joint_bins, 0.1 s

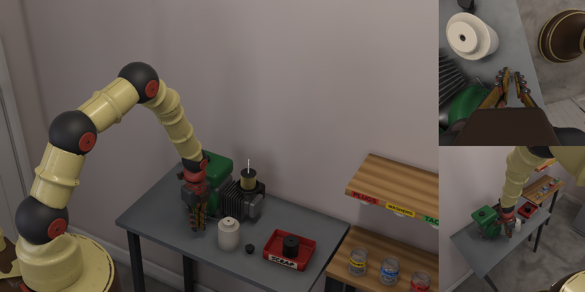R joints -5 35 32 89 1 23 98, 591 49 70, 0 1 -100, -100 8 0, 13. Torso joints 331. Camera -454 -1113 1483, 58 58 -57, 70 -71 -1

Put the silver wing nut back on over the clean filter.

129 123 126 130 129 133 84 14 128
